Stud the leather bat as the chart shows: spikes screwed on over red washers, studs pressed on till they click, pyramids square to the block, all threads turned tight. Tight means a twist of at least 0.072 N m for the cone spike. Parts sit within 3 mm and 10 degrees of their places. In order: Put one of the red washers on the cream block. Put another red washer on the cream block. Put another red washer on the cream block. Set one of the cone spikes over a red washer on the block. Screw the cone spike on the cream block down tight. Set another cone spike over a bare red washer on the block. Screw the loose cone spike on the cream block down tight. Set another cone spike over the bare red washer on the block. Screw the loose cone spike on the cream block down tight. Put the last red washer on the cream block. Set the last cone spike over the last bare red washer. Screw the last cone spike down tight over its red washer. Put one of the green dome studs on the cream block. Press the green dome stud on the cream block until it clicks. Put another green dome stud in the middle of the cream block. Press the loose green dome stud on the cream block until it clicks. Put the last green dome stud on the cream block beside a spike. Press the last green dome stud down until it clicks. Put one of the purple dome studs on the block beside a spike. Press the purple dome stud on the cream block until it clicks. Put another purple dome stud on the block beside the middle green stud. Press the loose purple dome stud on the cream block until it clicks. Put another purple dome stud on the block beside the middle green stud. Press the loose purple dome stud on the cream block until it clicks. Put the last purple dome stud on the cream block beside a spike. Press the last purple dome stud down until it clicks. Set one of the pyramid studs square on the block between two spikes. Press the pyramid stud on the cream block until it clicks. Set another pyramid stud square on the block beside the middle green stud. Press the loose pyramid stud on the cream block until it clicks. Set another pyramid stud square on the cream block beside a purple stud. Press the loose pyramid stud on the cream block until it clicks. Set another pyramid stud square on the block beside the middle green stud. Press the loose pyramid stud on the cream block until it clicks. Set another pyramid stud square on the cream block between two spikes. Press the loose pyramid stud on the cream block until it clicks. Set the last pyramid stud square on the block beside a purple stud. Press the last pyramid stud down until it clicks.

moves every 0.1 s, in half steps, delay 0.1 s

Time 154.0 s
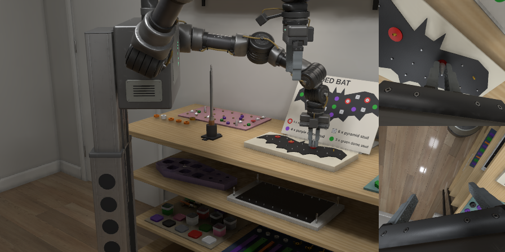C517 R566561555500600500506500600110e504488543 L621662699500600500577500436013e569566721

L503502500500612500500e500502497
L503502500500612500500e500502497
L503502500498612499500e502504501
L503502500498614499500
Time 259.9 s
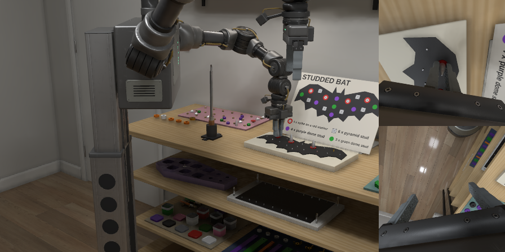C517 R566561555500600500506500600110e504488543 L592662734500600500599500511013e558563775

L502500501500606500500
L502500501500606500500
L502498501500606500500
L502498501500606500500e508476488
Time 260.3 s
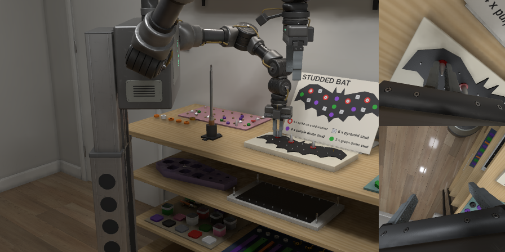C517 R566561555500600500506500600110e504488543 L592662734500600500578500438013e559559773

L503498500501606498500
L503498500501606498500
Re500502500 L503498500500606500500e503494497
L503498500500604500500
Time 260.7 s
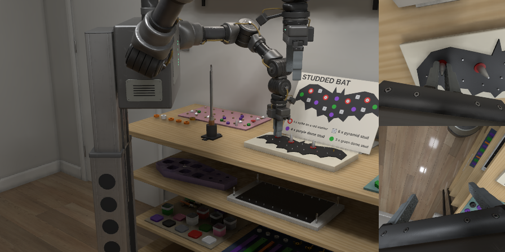C517 R566561555500600500506500600110e504488543 L592662734500600500521500402013e561555771

L503498500498606499500e499502504
L503498500498606499500
L503498500498606499500e499502504
L504498498498606499500
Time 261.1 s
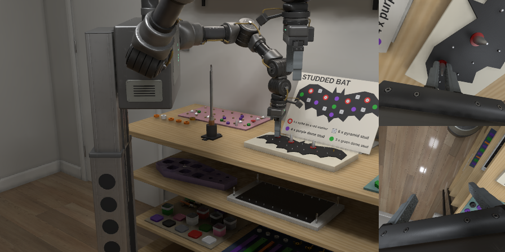C517 R566561555500600500506500600110e504488543 L592662735500600500446500416013e561555771

L504498498498606499500e500502503
L503498497500604500500
Re498500499 L503498497500604500500e497504503
L503498497498606499500
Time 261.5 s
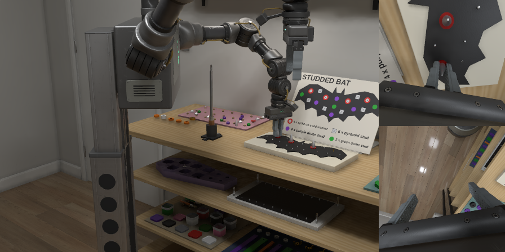C517 R566561555500600500506500600110e504488543 L592662735500600501403500477013e561555771

L503498497497606500500
L501498498500606500500
L501498498500600500510
L501498498500564500508
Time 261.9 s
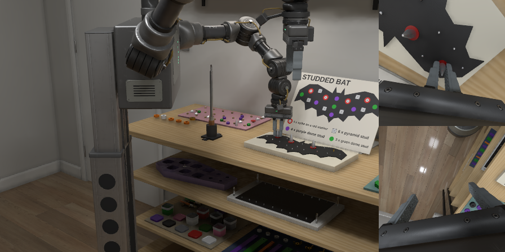C517 R566561555500600500506500600110e504488543 L592662735500600500419500559013e561552770

hold
hold
hold
hold
hold
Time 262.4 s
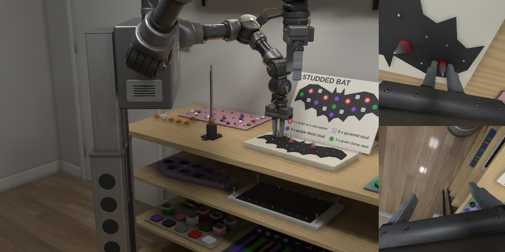C517 R566561555500600500506500600110e504488543 L592662734500600500426500567021e562552769

hold
L497500500
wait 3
L500500500500458500500
L500500500500414500500
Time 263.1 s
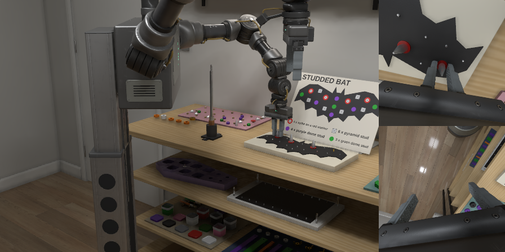C517 R566561555500600500506500600110e504488543 L592662734500600500419500558021e561553770

L500500500500396500500
L500500500500394500500
L500500500500394500500
L500500500500394500500
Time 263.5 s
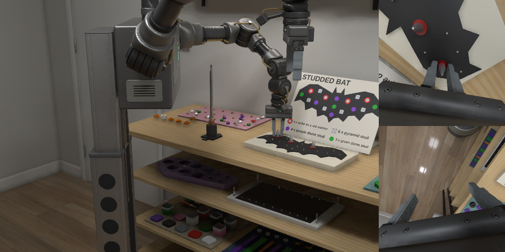C517 R566561555500600500506500600110e504488543 L592662734500600500401500485021e560557773

L500500500500394500500
L500500500500394500500e494512508
L500500500500392500500
L500500500501394498500
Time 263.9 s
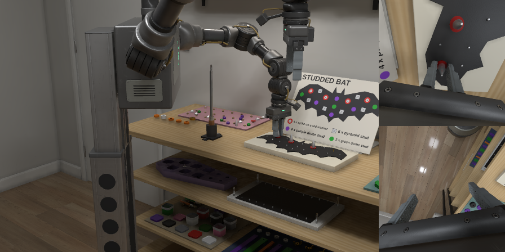C517 R566561555500600500506500600110e504488542 L592662734500600500441500419021e559561774

L497502500500394500500
L500500500500394500500
L500500500500394500500
L500500500500396500500
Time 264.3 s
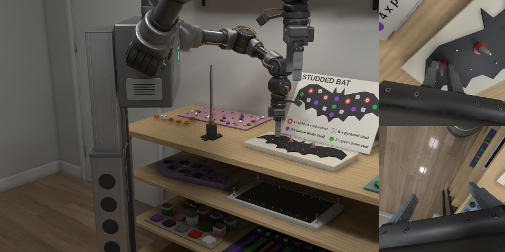C517 R566561555500600500506500600110e504488542 L592662734500600500514500401021e557566776

L499500502500394500500e497514503
L500500500502396501500
L500498500500394500500
L500500500500394500500
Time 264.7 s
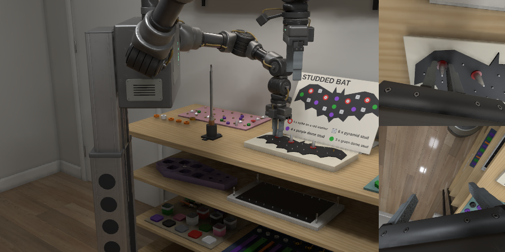C517 R566561555500600500506500600110e504488543 L592662734500600500573500432021e556569777

L500500500500394500500e501502498
L500500500500396500500
L501498498500394500500e501500498
L497500500500392500500e504492498
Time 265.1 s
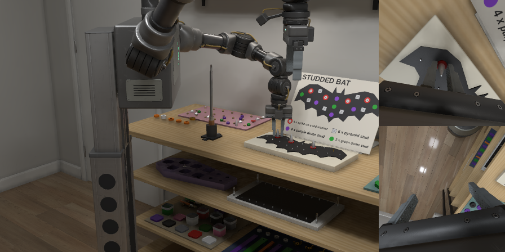C517 R566561555500600500506500600110e504488543 L592662735500600500599500513021e556570777

L500500500500394500500
L500500500499396502500e500500500
L500500500500394500500e501496498
L500500500500392500500
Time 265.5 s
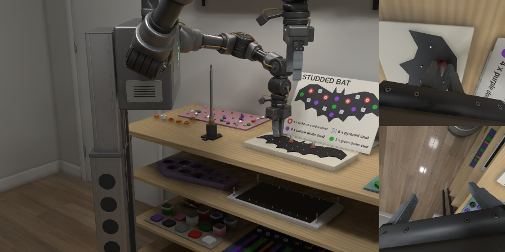C517 R566561555500600500506500600110e504488543 L592662735500600500569500572021e556569777

L498500499500392500500e500500500
L500498500500402500500
L500500500500438500500
L499500502500476500500
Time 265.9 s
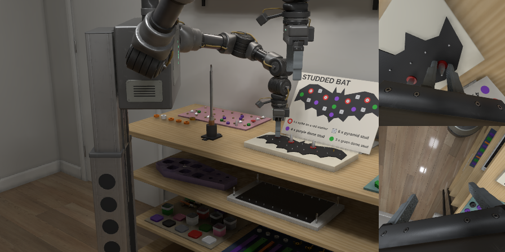C517 R566561555500600500506500600110e504488543 L592662734500600500501500600021e556570777

hold
L500500500500500500479
hold
hold
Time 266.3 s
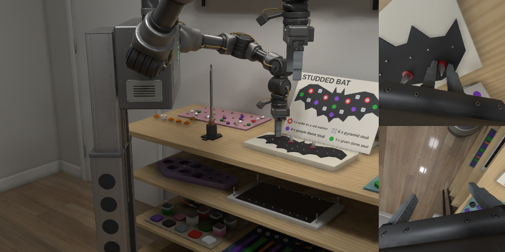C517 R566561555500600500506500600110e504488543 L592662734500600500499500600013e556570777

hold
L500500500500508500500
L500500500500544500500e504484498
L500500500500582500500
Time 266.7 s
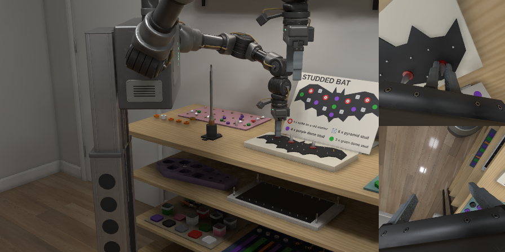C517 R566561555500600500506500600110e504489543 L592662734500600500504500600013e557569777

L500500500500602500500
L500500500500606500500
L500500500500606500500
L500500500500606500500e506478492
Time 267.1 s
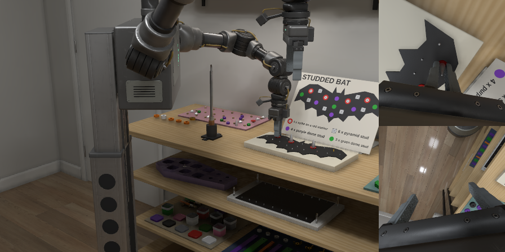C517 R566561555500600500506500600110e504489543 L592662734500600500577500564013e557566776

L500500500500606500500
L500500500500606500500
L500500500500606500500
L500500500500606500500e508480491
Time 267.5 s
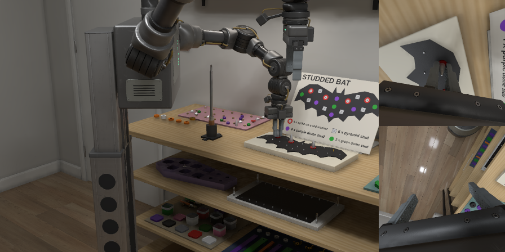C517 R566561555500600500506500600110e504488543 L592662734500600500600500492013e558562775

L500500500500608500500
L502500501500606500500
L502500501500606500500e508478488
L502500501500606500500
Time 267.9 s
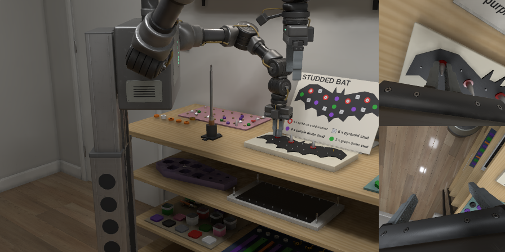C517 R566561555500600500506500600110e504488543 L592662734500600500572500431013e560558773

L502500501500606500500
Re500502500 L502500501500606500500e501494498
L502500501500606500500
L502498501498606499500e499500504
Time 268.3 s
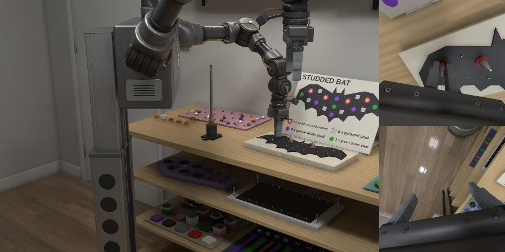C517 R566561555500600500506500600110e504488543 L592662734499600500502500400013e561555771

L500498500498604499500
Re500500500 L500498500500604500500e497502503
L500498500500606500500
L500498500500606500500e499504502
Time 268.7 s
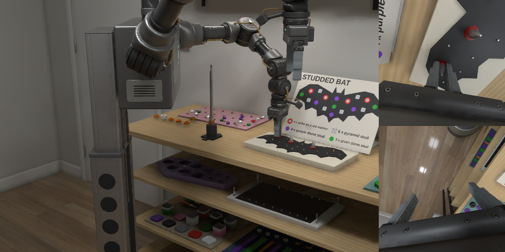C517 R566561555500600500506500600110e504488543 L592662734500600500432500427013e561555771

L500498500500606500500
L500498500498606499500e498502506
L500498500498606499500
L500498500500608500500
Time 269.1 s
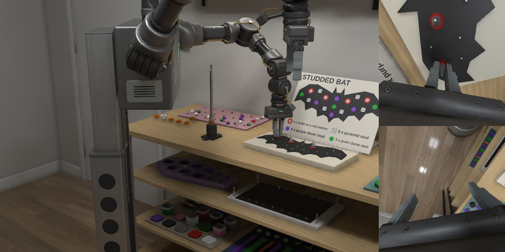C517 R566561555500600500506500600110e504489543 L592662735500600500400500506013e560555772

L500498500500606500500
L500498500500598500510
L500498500500564500508
hold
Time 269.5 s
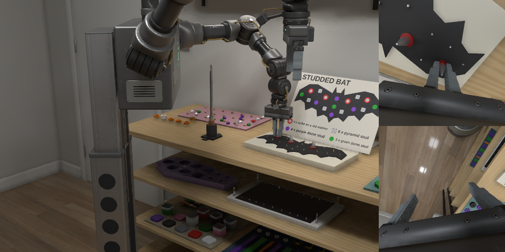C517 R566561555500600500506500600110e504489543 L592662734500600500425500566021e561552770

L499500502500504500500
hold
hold
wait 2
L500500500500456500500
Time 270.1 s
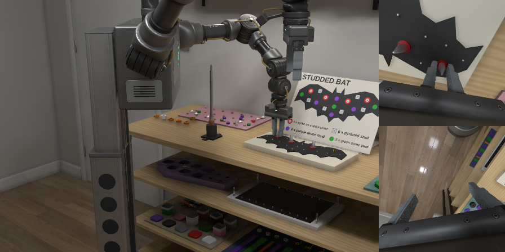C517 R566561555500600500506500600110e504489543 L592662735500600500426500567021e561551770

L500500500500412500500
L499502502502394501500
L500500500500394500500
L500500500500394500500
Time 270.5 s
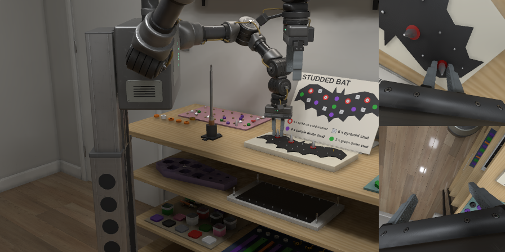C517 R566561555500600500506500600110e504489543 L592662735500600500401500514021e560556772

L500500500500394500500
L500500500500394500500
L498500499500394500500
L500500500500394500500
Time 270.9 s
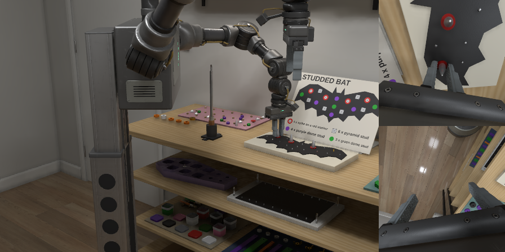C517 R566561555500600500506500600110e504489543 L592662734500600500427500432021e559561775

L500500500500396500500e497514503
L500500500500396500500
L500500500500394500500
L500500500500394500500
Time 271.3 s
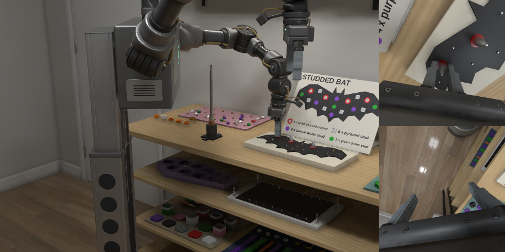C517 R566561555500600500506500600110e504488543 L592662734500600500495500400021e558564776

L500500500502396501500
L499500502502394501500
L500500500500394500500e497510503
L500500500500392500500
